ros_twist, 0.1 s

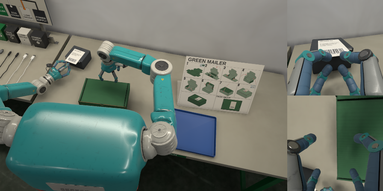R 513 -9 998, 15 -1 -99, -66 75 -11, 92, tips 0 -53 123, 52 0 123, 0 52 123, -53 0 123. L 616 275 925, 85 -52 1, -37 -60 71, 24, tips 0 21 120, 17 0 119, 0 -17 119, -17 0 119. Base. Camera -297 -189 1983, 57 -1 -82, 7 -100 6

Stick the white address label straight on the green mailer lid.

right_twist: {linear: {x: 0.000, y: 0.000, z: 0.000}, angular: {x: 0.00, y: 0.00, z: 0.00}}
right_gripper: {position: 0.092}
right_thumb: {thumb_x: 0.000, thumb_y: 0.000, thumb_z: 0.000}
right_index: {index_x: 0.000, index_y: 0.000, index_z: 0.000}
right_middle: {middle_x: 0.000, middle_y: 0.000, middle_z: 0.000}
right_ring: {ring_x: 0.000, ring_y: 0.000, ring_z: 0.000}
left_twist: {linear: {x: 0.052, y: -0.035, z: 0.004}, angular: {x: 0.00, y: 0.00, z: 0.00}}
left_gripper: {position: 0.041}
left_thumb: {thumb_x: 0.000, thumb_y: 0.015, thumb_z: 0.008}
left_index: {index_x: 0.029, index_y: 0.000, index_z: 0.011}
left_middle: {middle_x: 0.000, middle_y: -0.032, middle_z: 0.011}
left_ring: {ring_x: -0.032, ring_y: 0.000, ring_z: 0.011}
cmd_vel: {linear: {x: 0.000, y: 0.000}, angular: {z: 0.00}}
